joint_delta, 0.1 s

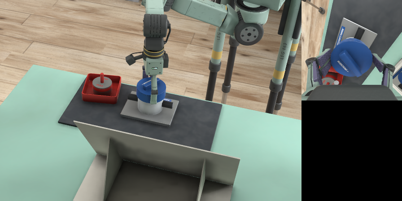R joints 64 110 -79 88 -70 101 83, 729 -154 93, 0 0 -100, 82 57 0, 105. Torso joints 554. Camera 1892 395 1114, -70 -33 -64, -46 89 4

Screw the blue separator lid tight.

R496477524502478522229500
